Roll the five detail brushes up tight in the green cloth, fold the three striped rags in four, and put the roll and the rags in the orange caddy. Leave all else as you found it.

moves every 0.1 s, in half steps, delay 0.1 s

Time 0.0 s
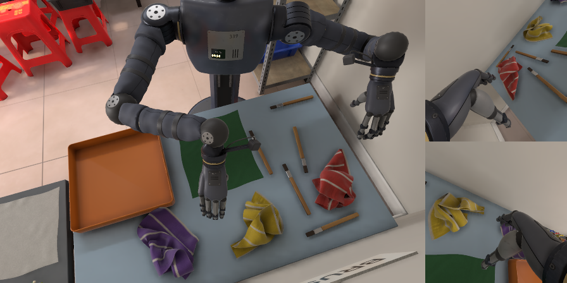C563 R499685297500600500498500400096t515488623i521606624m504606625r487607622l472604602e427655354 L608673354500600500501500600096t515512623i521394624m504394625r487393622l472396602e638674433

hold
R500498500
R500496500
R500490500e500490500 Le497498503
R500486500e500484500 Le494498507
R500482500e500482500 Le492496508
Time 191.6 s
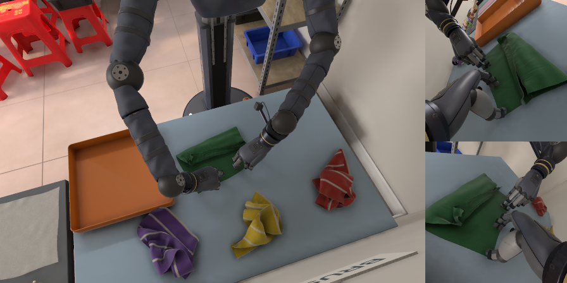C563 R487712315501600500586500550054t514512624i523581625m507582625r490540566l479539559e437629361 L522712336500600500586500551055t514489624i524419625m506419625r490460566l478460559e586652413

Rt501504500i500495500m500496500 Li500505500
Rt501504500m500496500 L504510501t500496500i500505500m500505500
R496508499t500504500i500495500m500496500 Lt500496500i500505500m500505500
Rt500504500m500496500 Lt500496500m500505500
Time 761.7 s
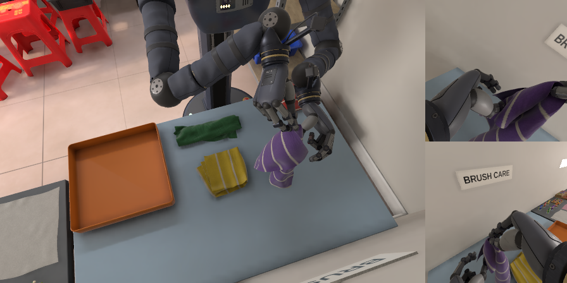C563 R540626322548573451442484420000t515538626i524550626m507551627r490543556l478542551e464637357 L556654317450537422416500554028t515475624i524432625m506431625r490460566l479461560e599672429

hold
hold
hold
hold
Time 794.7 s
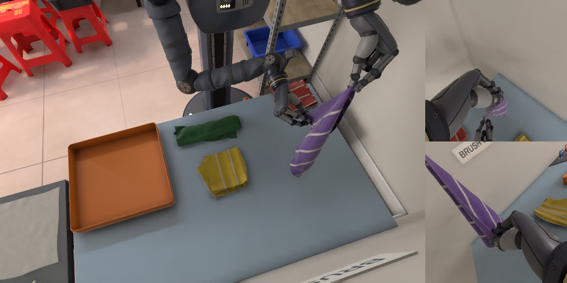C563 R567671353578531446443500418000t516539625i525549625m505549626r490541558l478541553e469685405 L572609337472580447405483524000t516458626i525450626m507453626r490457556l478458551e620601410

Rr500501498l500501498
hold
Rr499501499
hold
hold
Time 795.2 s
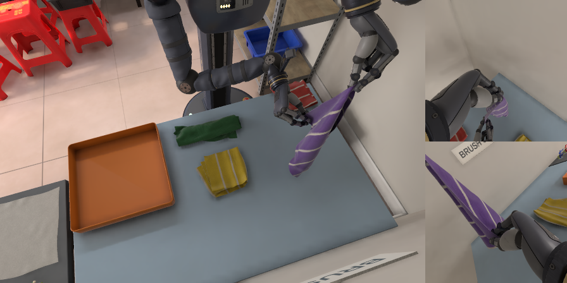C563 R567671353578531446443500418000t516539625i525549625m505549626r490542556l478542551e469685405 L572609337472580447405483524000t516458626i525450626m507453626r490457556l478458551e620601410

Rr500501500
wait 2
R496500499500498502500 L501500502498502500500
R492500498500496502500 L501502502e508490510
R486500499501494504500 L503504505499504498500e511484515
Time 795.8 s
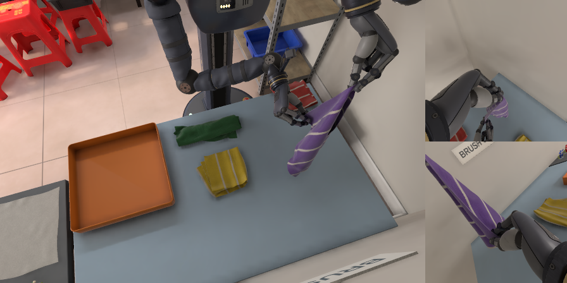C563 R566671353578531446444500417000t516539625i525549625m505549626r490543556l478542551e469685405 L572609338472580447405483525000t516458626i525450626m507453626r490457556l478458551e621601410

R480500497503492507500 L506504510499506494500e514488518
R476498497503488507500 L507508512499510494500e516494520
R470498495502484509500 L509510512497512493500e520490527
R465498492503480513500 L513512515498514491500e523490532
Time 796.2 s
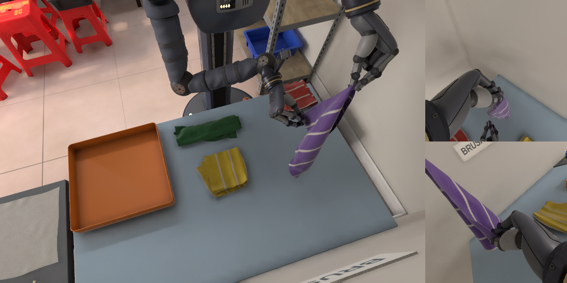C563 R563671353580535452449499414000t516539625i525549625m505549626r490543556l478542551e463685403 L573611339472581448405487530000t516458626i525450626m507453626r490457556l478458551e624599414

R461496491505478513500 L514514518498514489500e523496532
R461494493505478513500 L514514520498516489500
R461492493503478515500 L514514520496516489500
R463488491503478515500 L514516520496516489500
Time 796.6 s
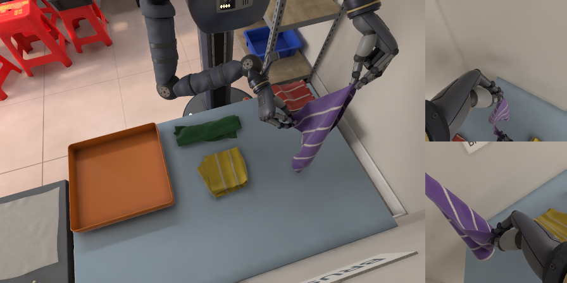C563 R555671352583544466463497407000t516539625i525549625m505549626r490543556l478542551e451683397 L576614343473582449409494540000t516458626i525450626m507453626r490457556l478458551e629598421

R465486490505476515500 L514516520498516489500
R467484490505476515500 L516516518498516489500
R467482490505478515500e453458456 L516514518496516489500
R471478493503480515500e459456456 L514514520496516489500
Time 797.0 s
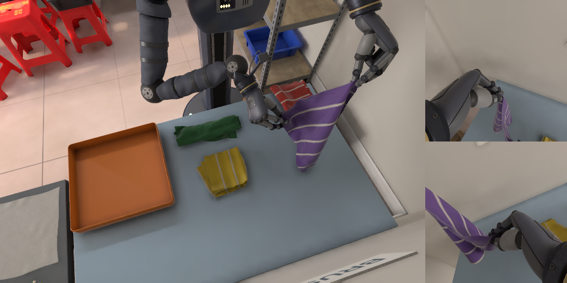C563 R547668350582555482480497402000t516539625i525549625m505549626r490543556l478542551e439677389 L579617347474583451414503551000t515458625i525450626m507453626r490457556l478458551e634601428

R473476494500482516500 L514514520496516489500
R475476494498484518500 L514516520498516489500
R477474493496486518500 L514514518498516489500
R481472494494488519500 L514514518496516489500
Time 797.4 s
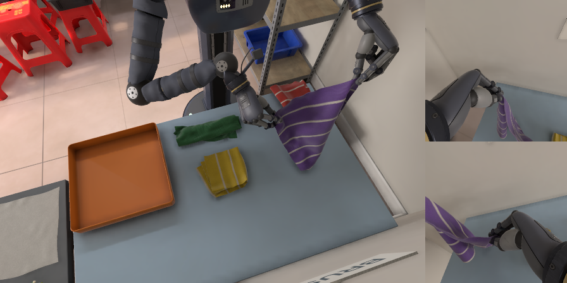C563 R541664349576565493494496400000t516539625i525549625m505549626r490543556l478542551e432668380 L583620351475584452421511561000t515458625i525450626m507453626r490457556l478458551e638604437

R482470496491492521500 L514516520496516489500
R484468496487494522500 L516514520496516489500
R486468497484494523500 L516514520496516489500
R490466498484496523500 L514514520498516489500
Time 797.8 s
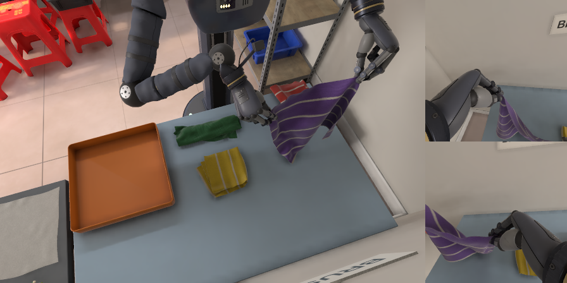C563 R536658348566575493502489401000t516539625i525549625m505549626r490543556l478542551e431661374 L586624355476585453431519569000t515458625i525450626m507453626r490457556l478458551e641606446

R492464498484496523500e520462466 L512514517498514489500
R494462501484496523500e522460466 L512514517496514489500
R496462499485496521500e526462469 L514516518496516489500
R500462500485496521500e530462470 L514514520498516491500
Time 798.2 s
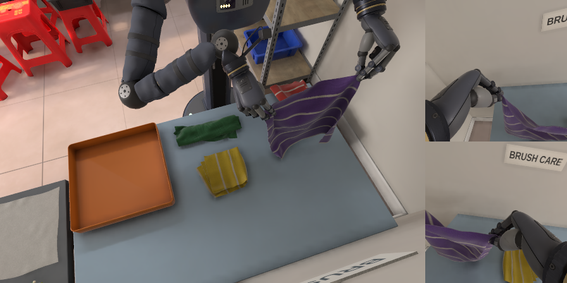C563 R534650347552584485508478403000t516539625i525549625m505549626r490543556l478542551e435653367 L589627359478586454441526576000t515458625i525450626m507453626r490457556l478458551e643608455

R502460500484498523500 L514512520498516491500
R502462500485498521500 L513512515498514491500
R502466500488496518500 L511512515498512491500
R502472500491496514500 L509510512498510491500
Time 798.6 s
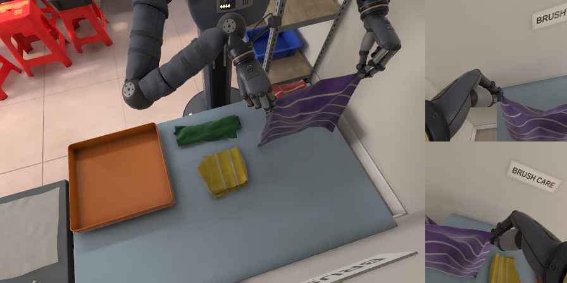C563 R533642347539589476515469406000t516539625i525549625m505549626r490543556l478542551e442644361 L592630363479587455452531582000t515458625i525450626m507453626r490457556l478458551e644609465

R502476500491498512500 L508508510497508493500
R504482501492500508500 L504506507499506496500
R502488500495500505500 L503504505500504498500
R502494500 L501502502
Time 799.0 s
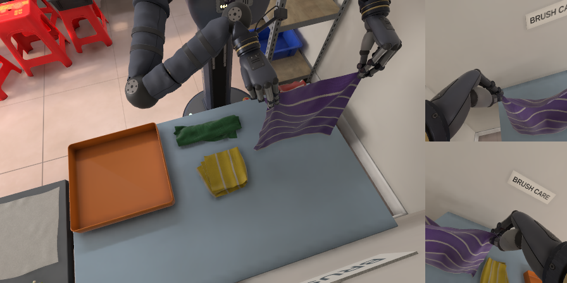C563 R534637347531590471520464409000t516539625i525549625m505548626r490543556l478542551e446639358 L594632365481587455459535584000t515458625i525450626m507453626r490457556l478458551e644609471

R500498500500500502500 L500500500500502500500
L500500500
hold
hold
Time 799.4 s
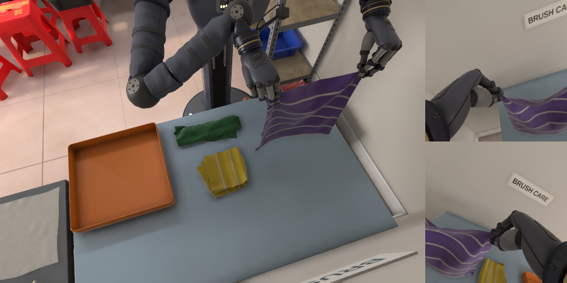C563 R534636347529591470520463409000t516539625i525549625m505548626r490543556l478542551e447638357 L594632366480587455461535585000t515458625i525450626m507453626r490457556l478458551e644609472

hold
hold
hold
hold
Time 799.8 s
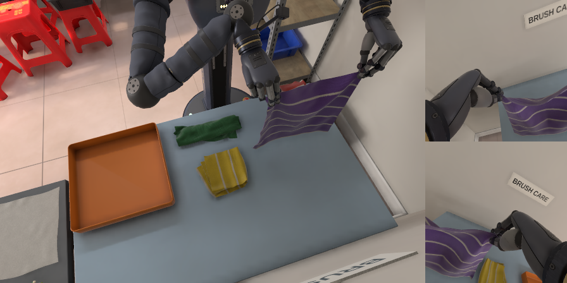C563 R534636347529591470520463409000t516539625i525549625m505548626r490543556l478542551e447638357 L594632366480587455461535585000t515458625i525450626m507453626r490457556l478458551e644609472

hold
hold
hold
hold
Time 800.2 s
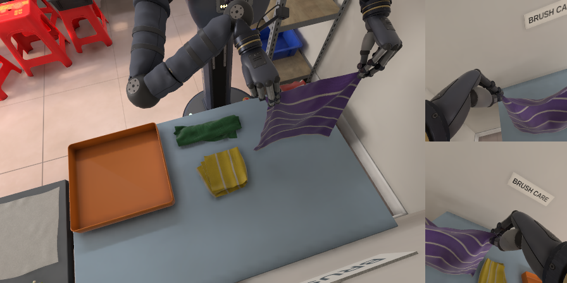C563 R534636347529591470520463409000t516539625i525549625m505548626r490543556l478542551e447638357 L594632366480587455460535585000t515458625i525450626m507453626r490457556l478458551e644609472

hold
hold
hold
hold
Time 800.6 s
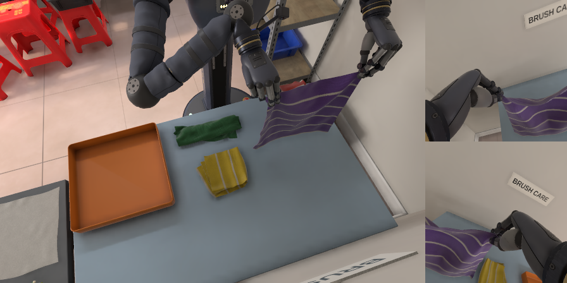C563 R534636347529591470520463409000t516539625i525549625m505548626r490543556l478542551e447638357 L594632366480587455460535585000t515458625i525450626m507453626r490457556l478458551e644609472

hold
hold
hold
hold
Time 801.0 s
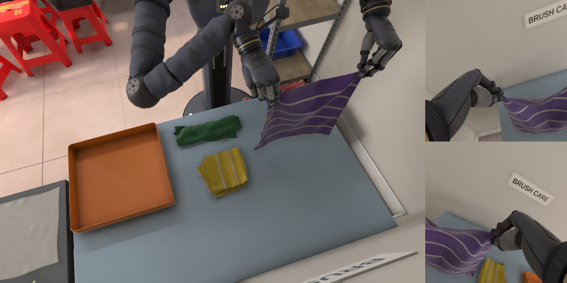C563 R534636347529591470520463409000t516539625i525549625m505548626r490543556l478542551e447638357 L594632366480587455460535585000t515458625i525450626m507453626r490457556l478458551e644609472

hold
hold
hold
hold
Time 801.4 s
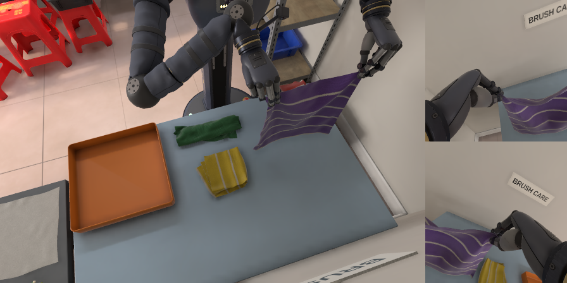C563 R534636347529591470520463409000t516539625i525549625m505548626r490543556l478542551e447638357 L594632366480587455460535585000t515458625i525450626m507453626r490457556l478458551e644609472

hold
hold
hold
hold
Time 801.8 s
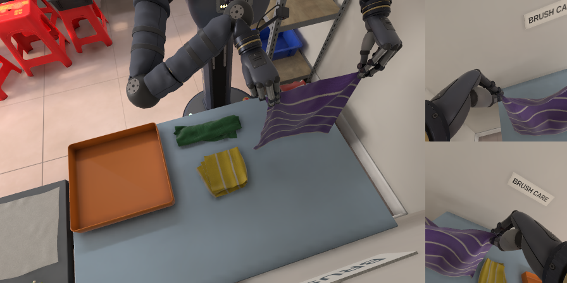C563 R534636347529591470520463409000t516539625i525549625m505548626r490543556l478542551e447638357 L594632366480587455460535585000t515458625i525450626m507453626r490457556l478458551e644609472

hold
hold
hold
hold
R500502500 L501504502
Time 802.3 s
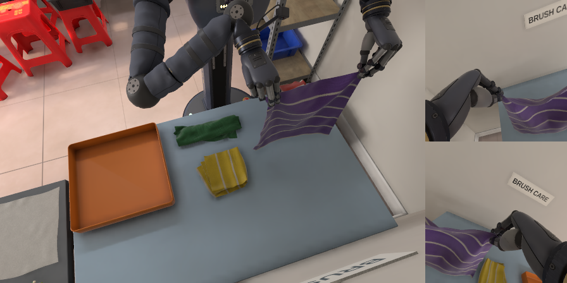C563 R534636347529591470520463409000t516539625i525549625m505548626r490543556l478542551e447638357 L594632366480587455460535585000t515458625i525450626m507453626r490457556l478458551e644609472

R498508500 L503508503
R498516500502498500500 L506514501502500500500
R498522500504498501500 L508520502
R499530496 L511528498502500499500
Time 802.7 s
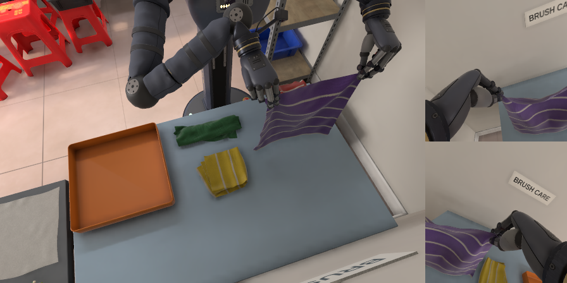C563 R534639347529591471521464409000t516539625i525549625m505548626r490543556l478542551e446639358 L595635366480587456460534585000t515458625i525450626m507453626r490457556l478458551e644610473

R500536492504500501500 L513532497502500499500
R501534486e484510507 L512532491502500500500
R504532481502500500500 L512532484502500500500
R508528475 L512528476502502500500
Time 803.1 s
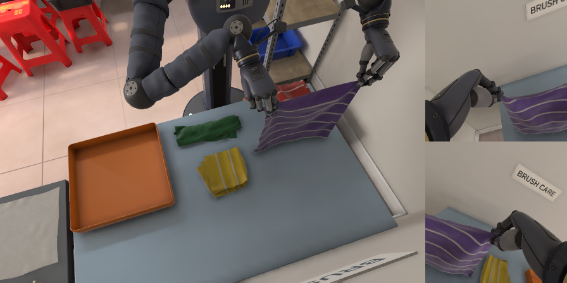C563 R534646345529592473521466408000t516539625i525549625m505549626r490543556l478542551e443642359 L598642365480588457460533586000t515458625i525450626m507453626r490457556l478458551e644611474

R509524471502498500500 L511524470
R510520467 L512520464502500500500
R510516465502500500500 L511516461504500501500
R510514465502500500500 L511516461
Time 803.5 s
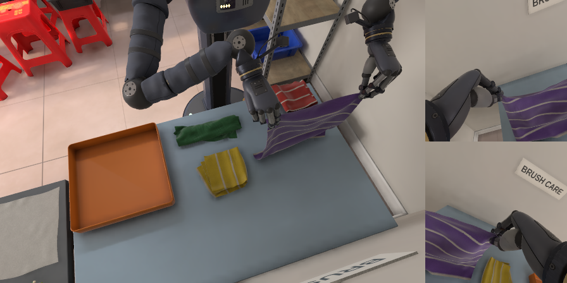C563 R536651338529592474522468408000t516539625i525549625m505549626r490543556l478542551e442644360 L601647358479589459461531587000t515458625i525450626m507453626r490457556l478458551e644613469

R510514465502500499500 L511516461
R510518465502500500500 L512518464502500500500
R510520467502500500500e500498498 L512518466
R512522468 L510522465
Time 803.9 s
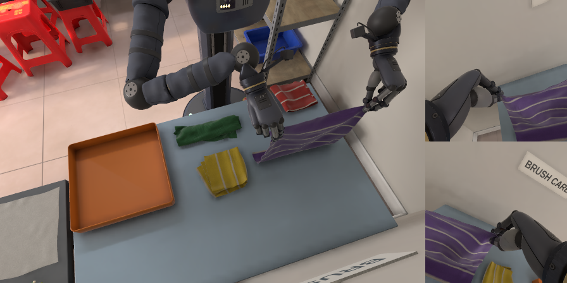C563 R538655331528593476522470407000t516539625i525549625m505549626r490543556l478542551e442645361 L603650350479589461461529587000t515458625i525450626m507453626r490457556l478458551e644614462

R510522467 L510524467
R509524469 L510526467
R509524471 L510524467
R509526471 L510524467e496504474
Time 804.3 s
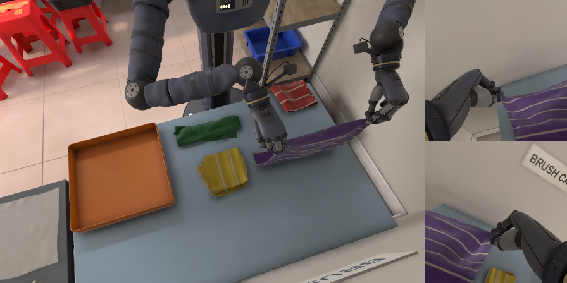C563 R540660324528593477522470407000t516539625i525549625m505549626r490543556l478542551e443645361 L605656342479589461461529587000t515458625i525450626m507453626r490457556l478458551e643617456

R509526469 L512526468
R509526469 L510526467
R511526470 L509528469
R509526469498500500500 L511526470498500500500
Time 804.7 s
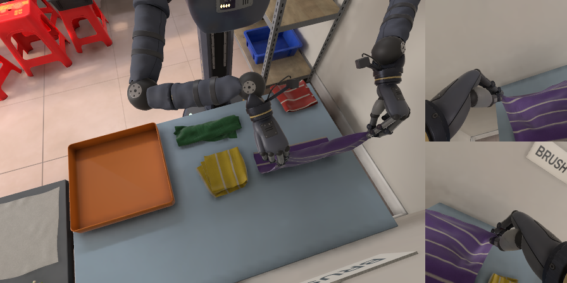C563 R542666317528593477522470407000t516539625i525549625m505549626r490543556l478542551e444647361 L607662335479589461461529587000t515458625i525450626m507453626r490457556l478458551e642619450

R509524469496500499500 L509526469496500499500
R509524471496500499500 L509526469496498499500
R509526471496500499500 L509526469496498499500
R509528469495502497500 L509526469494498499500
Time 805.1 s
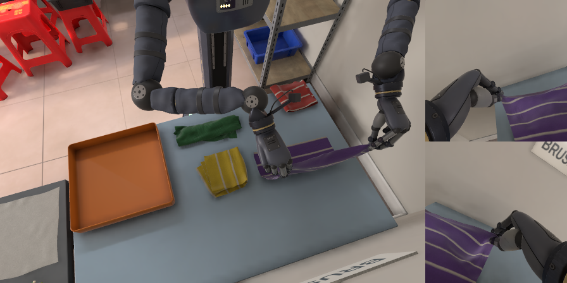C563 R545671310529592475522468408000t516539625i525549625m505549626r490543556l478542551e446648362 L610667328479589459461531587000t515458625i525450626m507453626r490457556l478458551e640622445

R509526469495502497500e510504500 L509528469
R509526471496502499500 L510526467496498499500
R509522469496500499500 L512524468497498497500
R511522470496500499500 L510520467495498497500
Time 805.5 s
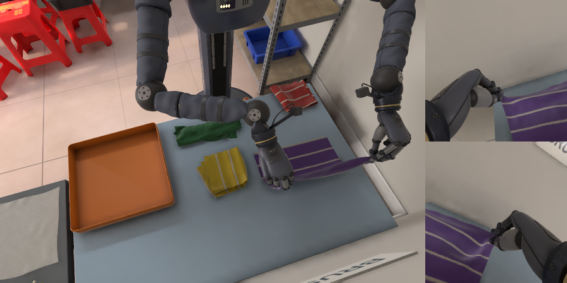C563 R547677303529591472521465409000t516539625i525549625m505548626r490543556l478542551e449649362 L612673321481588456460534585000t515458625i525450626m507453626r490457556l478458551e637627439

R509518469496502499500 L509518469
R508514475 L508514475e490504479
R504508481496500499500 L506508481498500500500e493498484
R503504488 L505504489
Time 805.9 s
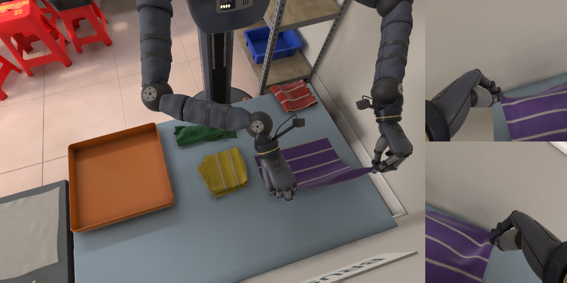C563 R549681297530590469520463409000t516539625i525549625m505548626r490543556l478542551e453650363 L614677315482587454460536584000t515458625i525450626m507453626r490457556l478458551e635629434

R501502494 L501502494498498500500
R502500499 L500500498
hold
hold
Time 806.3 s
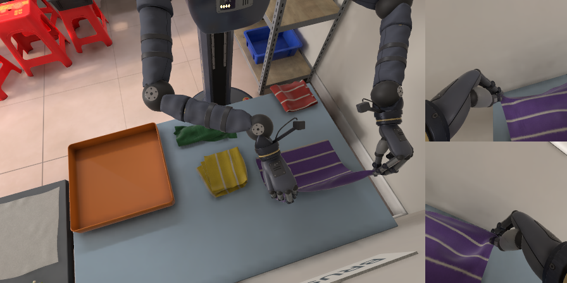C563 R549681296530590468520462410000t516539625i525549625m505548626r490543556l478542551e454650363 L614678313482586453459537584000t515458625i525450626m507453626r490457556l478458551e634630433

L500500500
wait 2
R498502501 L499500504
R497502505 L498502508
R495504511 L494506515
R494504517 L493508521
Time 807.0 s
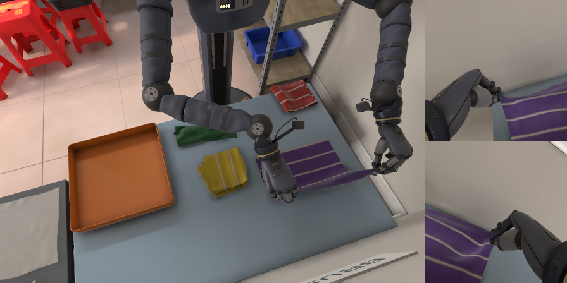C563 R549682296530590468520462410000t516539625i525549625m505548626r490543556l478542551e453651363 L614678314482586453459537583000t515458625i525450626m507453626r490457556l478458551e634630433

R493506521499502498500 L492510527
R490508524 L488512532498502500500
R489512528 L488514536
R489512530498500500500e482508506 L487514538498500500500
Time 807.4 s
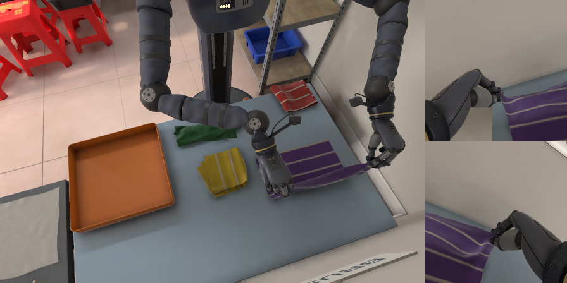C563 R547684301531589467519461410000t516539625i525549625m505548626r490543556l478542551e451653365 L612681320482586452460538583000t515458625i525450626m507453626r490457556l478458551e635632438

R490512533 L488512536
R488512532498500500500 L486514536498500500500
R488512532498500500500 L487514538498500500500
R488514532498502500500 L487516538498500500500
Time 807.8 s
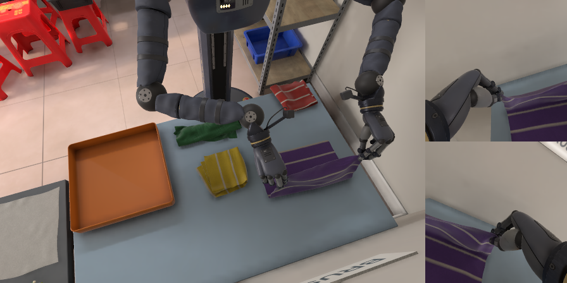C563 R545686308531589466519459411000t516539625i525549625m505548626r490543556l478542551e447656367 L609684328483586451460539583000t515458625i525450626m507453626r490457556l478458551e637635445

R490514533496502499500 L490516537498500500500
R490516533 L488516536498498500500
R491516531498500500500 L488518534498498500500e502506525
R491520531498500500500 L488522532498500500500e501508523
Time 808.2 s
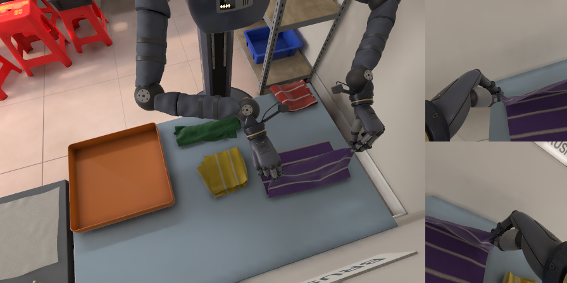C563 R543689315531588464518458411000t516539625i525549625m505548626r490543556l478542551e444660370 L607687336484585450459541582000t515458625i525450626m507453626r490457556l478458551e637638452

R491522529498500500500 L490524533498500500500e500510525
R491524529498500500500 L491526531498500500500e498512524
R491524529498500500500 L491526531496500499500e497514522
R490524526498500500500 L489528530
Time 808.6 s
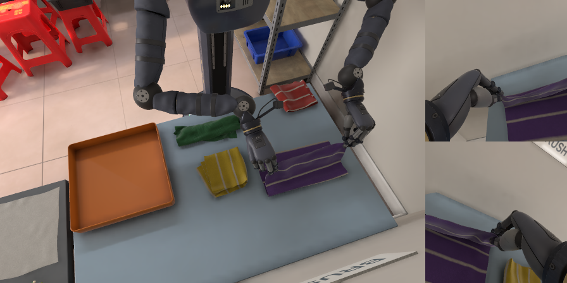C563 R541694321531587463517456412000t516539625i525549625m505548626r490543556l478542551e441663373 L605692343484584448459542581000t515458625i525450626m507453626r490457556l478458551e637640457

R490526526498500500500 L489528528498498500500
R492526525e493512515 L492528527
R494528525498500500500e493510513 L490532524
R493528523 L493532523
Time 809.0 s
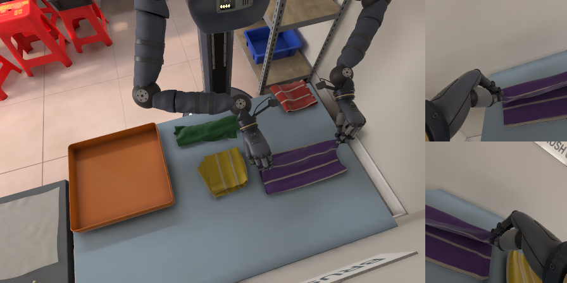C563 R539700327532587461517455412000t516539625i525549625m505548626r490543556l478542551e439667377 L603698349485583447459544580000t515458625i525450626m507453626r490457556l478458551e637643461

R493530521 L493534523
R494530519 L493532521
R496528519 L494530519
R494524517 L494528517
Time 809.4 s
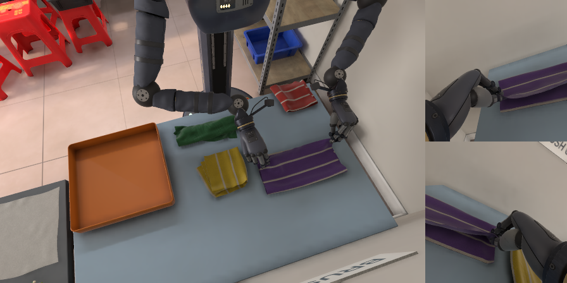C563 R537706332532586461517454413000t516539625i525549625m505548626r490543556l478542551e437670380 L601706354485583447459544580000t515458625i525450626m507453626r490457556l478458551e635646464

R495518511 L497522514
R496512507 L498514508
R499506504 L499508504
R500504502
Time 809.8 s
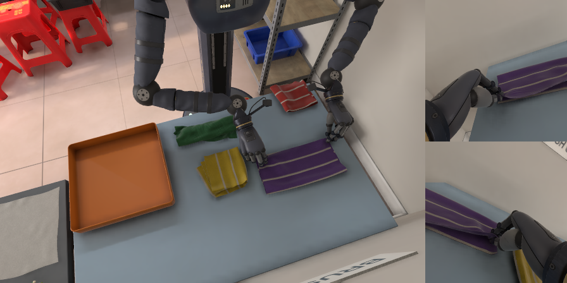C563 R537710334532586461517454413000t516539625i525549625m505548626r490543556l478542551e437671383 L601710357485583447459544580000t515458625i525450626m507453626r490457556l478458551e634648466

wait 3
Rt501516494i497493497m500494496r500500501 Lt501484495i497508497m499505497r500500501l500500501
Rt500506497i498501499m501502498r500498503l500500502 Lt500495498i499499500m499497499r500501504
Rt499495499i499511501m501512499r500497506l501497505 Lt500507499i499493499m500488500r500502508l500501504
Rt499490500i500512501m500514500r500498508l501498505 Lt500512499i500488500m500486500r500502505l501502505
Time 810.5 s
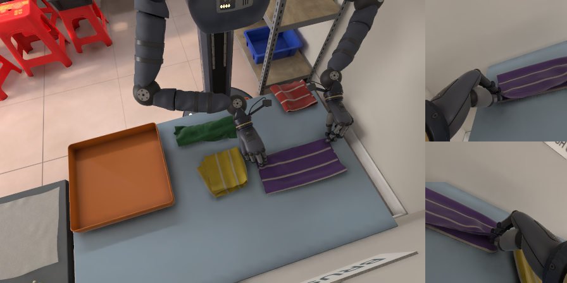C563 R537710334532586461517454413000t516540625i525550626m506549625r490542557l478542551e437672383 L601710357485583447459544580000t515458626i524449626m507452626r490458557l478458552e634649466

Rt499488500i499513500m500514500l500499503 L500500502t500514499i500485500m500488500
Rt500493500i499506499m500506500r500500504l500500502 Lt500509499i500491500r500500502
Rt500498500r500500502l500500502 Lt500503500i500498500r500500502l500500502
Lr500500502
